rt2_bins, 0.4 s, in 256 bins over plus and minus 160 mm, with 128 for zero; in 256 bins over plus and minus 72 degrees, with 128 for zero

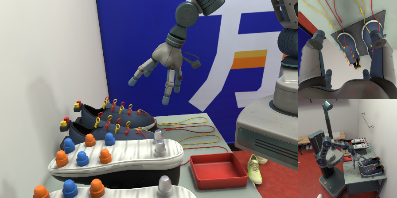R 466 180 193, 39 21 -90, 27 91 32, 160, tips 0 -93 158, 93 0 158, 0 93 158, -93 0 158. Base. Camera -122 708 433, 72 -60 -34, -66 -75 -7

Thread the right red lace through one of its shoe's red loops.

0 130 148 123 129 125 126 0 128 128 128 128 128 128 128 128 128 128 128 128 128 128 128
